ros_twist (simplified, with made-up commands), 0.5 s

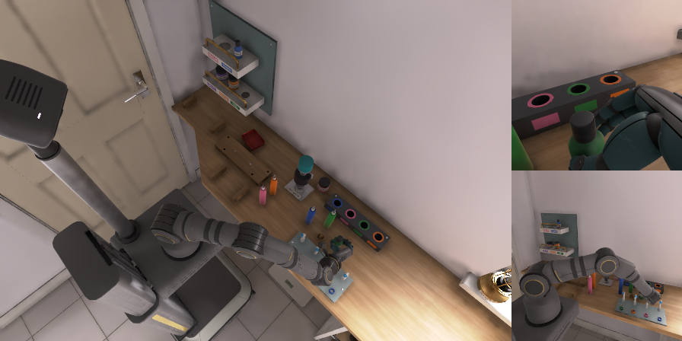R 495 -386 57, 54 55 -64, 71 -70 0, 31, tips 13 17 105, 18 60 105, 3 60 105. Base. Camera -9 -433 1223, 36 37 -86, 72 -70 1

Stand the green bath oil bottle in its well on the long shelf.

twist: {linear: {x: 0.002, y: 0.003, z: 0.074}, angular: {x: 0.00, y: 0.00, z: -0.01}}
gripper: {position: 0.014}
thumb: {thumb_x: -0.001, thumb_y: 0.009, thumb_z: -0.002}
index: {index_x: 0.001, index_y: -0.009, index_z: -0.003}
middle: {middle_x: 0.000, middle_y: -0.009, middle_z: -0.002}
cmd_vel: {linear: {x: 0.000, y: 0.000}, angular: {z: 0.000}}
